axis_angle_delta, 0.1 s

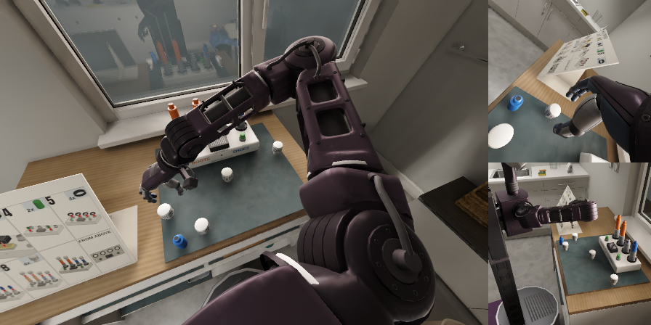R 420 -21 183, 0 0 -100, 40 92 0, 53, tips 13 6 104, 20 72 105, 5 72 105, -9 34 55, -18 33 50. Base. Head -37 51. Camera 132 -57 593, 49 -37 -79, -60 -80 0

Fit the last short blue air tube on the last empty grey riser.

position: -4.3 2.3 -3.3; rotation: -0.03 0.03 1.00 7.9; thumb: 0.0 0.0 0.0; index: 0.0 0.0 0.0; middle: -0.1 0.0 0.0; ring: 0.0 0.0 0.0; little: 0.0 0.0 0.0
base: 0.0 0.0 0.0
